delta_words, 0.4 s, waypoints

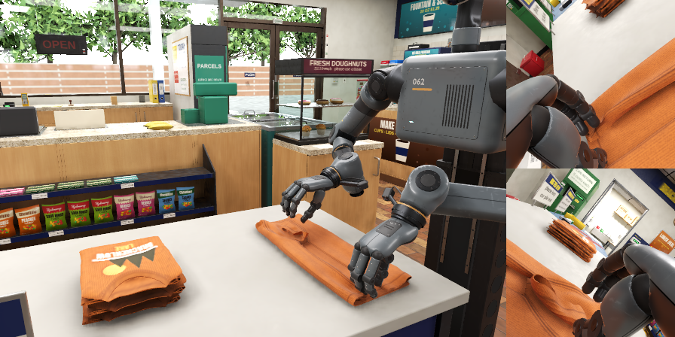R 124 365 921, -45 86 -23, -77 -50 -40, 32, tips 17 23 124, 26 71 125, 6 71 125, -15 71 121. L 232 393 630, -5 100 -2, 89 6 45, 26, tips 16 -26 123, 25 -68 124, 6 -68 124, -14 -68 121. Base. Camera 1221, 0 24 97, 100 0 0

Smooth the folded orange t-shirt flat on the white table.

R right 9 up 12 away 5 tipaway 2 tipright 4 open 4t500497500i500502500m500502500r500502500 L right 14 up 1 away 7 tipright 1 open 3t500502500i500498500m500498500r500498500
